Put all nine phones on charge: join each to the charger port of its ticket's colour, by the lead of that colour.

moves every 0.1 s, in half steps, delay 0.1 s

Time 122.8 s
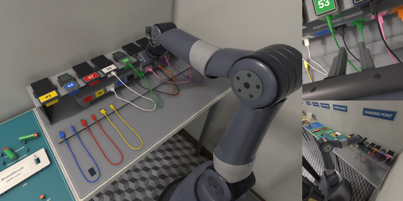C546 R486618404468586540578500563024e549551311

R439512423
R438516426
R435518426
R435522429
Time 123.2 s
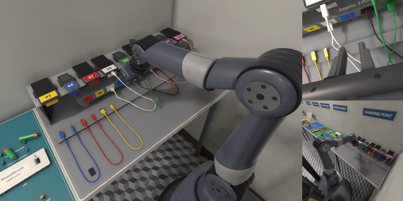C546 R473620389468586540578501563024e549550306

R432530435
R429538445
R429542455
R433542461
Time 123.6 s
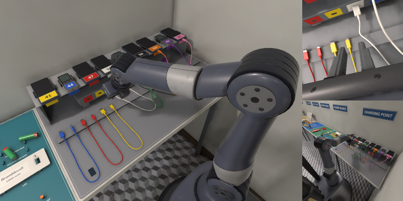C546 R458627375468586540578500563024e545551306

R448534468
R461526476500498503500
R475516486
R491506494
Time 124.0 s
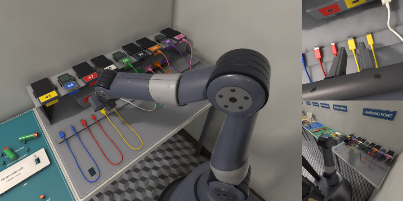C546 R446635367467586540578501563024e536553309

hold
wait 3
R501498502
R502498503
hold
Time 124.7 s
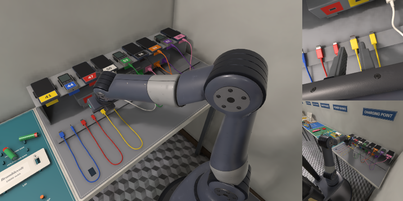C546 R445636367467586539577501563024e535553309

hold
hold
R498522504
R493542507500502497500
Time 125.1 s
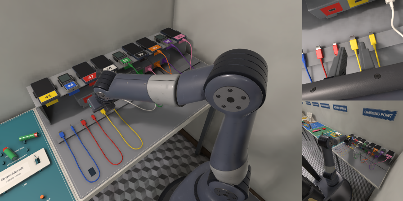C546 R445636367467586539577501563024e535553309

R494544509
R495534506
R498522504
R501510502
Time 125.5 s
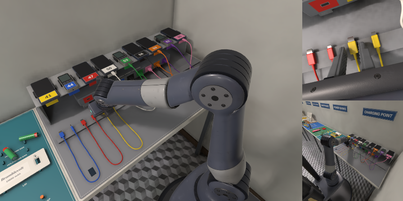C546 R443645369468586540578500562024e530555312

R501502502
hold
R501500502500500500476
hold
hold
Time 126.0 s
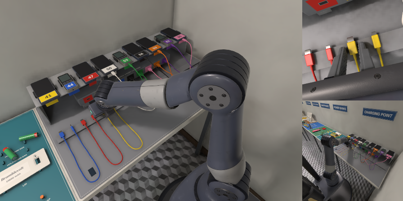C546 R443646369468586540578500562019e529555312

hold
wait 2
R504484502
R503468508
R503464525
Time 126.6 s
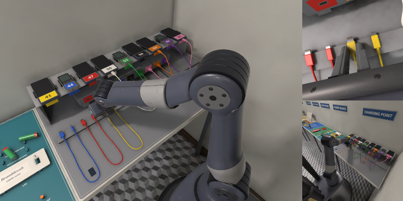C546 R443645369468586540578500563015e530555312

R502472545
R500478556
R498484556
R494492543
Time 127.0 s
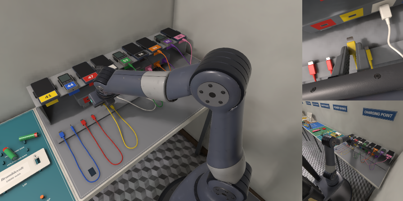C546 R443639378468586539578500563015e530555314

R491498529
R495500513
R500500503
hold
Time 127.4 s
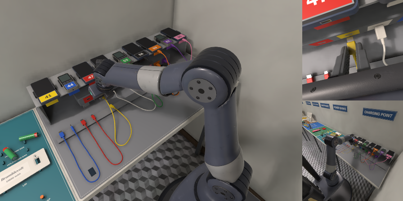C546 R441638384468586540578500563015e527557318

hold
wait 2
R500498503501498502500
R497498507
R497498507
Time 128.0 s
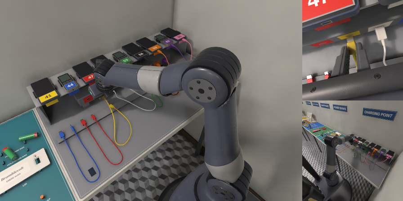C546 R441638385467586540578500563015e527557318

R496498508
R489500515
R483502524
R485502520
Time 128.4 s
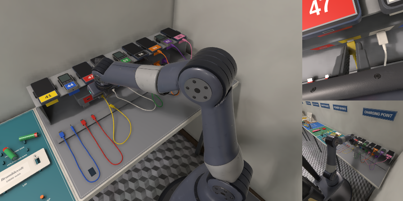C546 R439638387468586539578500563015e525557319

hold
R496500505
R503498498
R505498497
